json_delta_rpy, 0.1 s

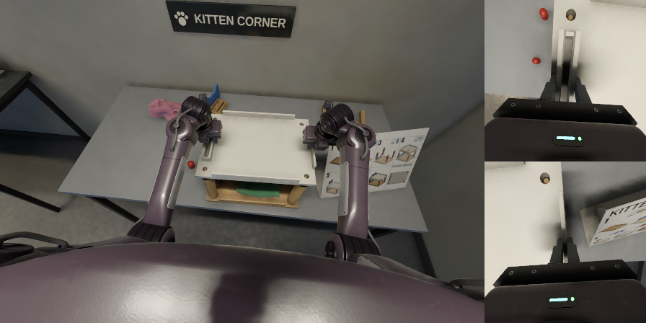R 582 -211 280, 26 0 -96, 2 -100 0, 8. L 577 175 279, 26 0 -97, 2 -100 0, 34. Base. Camera 127 6 879, 52 5 -85, 10 -100 0

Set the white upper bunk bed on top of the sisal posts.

{"right": {"position": {"x": 0.0, "y": -0.1, "z": -0.8}, "grip": 0.00}, "left": {"position": {"x": -0.3, "y": 0.9, "z": -1.5}, "grip": 0.00}}
